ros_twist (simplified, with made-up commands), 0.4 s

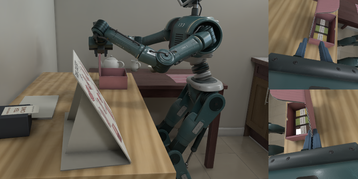R 561 -187 170, 0 77 -64, 100 -1 -1, 2. L 562 165 209, -2 -77 -64, -100 0 2, 34. Base. Camera 578 1459 405, -14 -95 -28, -99 14 3

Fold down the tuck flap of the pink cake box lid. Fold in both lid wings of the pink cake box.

right_twist: {linear: {x: 0.000, y: 0.000, z: 0.000}, angular: {x: 0.00, y: 0.00, z: 0.00}}
right_gripper: {position: 0.000}
left_twist: {linear: {x: 0.004, y: -0.029, z: -0.025}, angular: {x: 0.00, y: 0.00, z: -0.02}}
left_gripper: {position: 0.024}
cmd_vel: {linear: {x: 0.000, y: 0.000}, angular: {z: 0.000}}
